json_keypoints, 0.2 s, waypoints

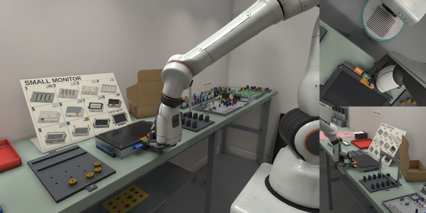R 511 145 44, 84 0 -55, -55 0 -84, 0, tips 22 58 176, 35 77 178, 11 77 179, -14 61 80, -31 59 72. Base. Camera 30 610 339, 66 -71 -25, -73 -68 -2
{"arm": {"points": [410.5, 144.9, 109.7, 516.4, 145.1, 52.3, 505.4, 145.0, 35.6], "thumb": [21.9, 58.3, 175.8], "index": [34.5, 77.3, 178.4], "middle": [10.5, 76.9, 178.6], "ring": [-14.3, 60.9, 79.6], "little": [-30.9, 59.0, 72.1]}, "base": [0.0, 0.0, 0.000]}

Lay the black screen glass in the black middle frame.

{"arm": {"points": [410.9, 145.0, 109.5, 516.2, 145.0, 51.2, 505.1, 145.0, 34.6], "thumb": [21.7, 57.1, 175.4], "index": [34.4, 78.1, 178.4], "middle": [9.3, 77.8, 178.5], "ring": [-14.5, 61.3, 79.3], "little": [-30.2, 58.7, 72.9]}, "base": [-0.1, -0.2, 0.000]}
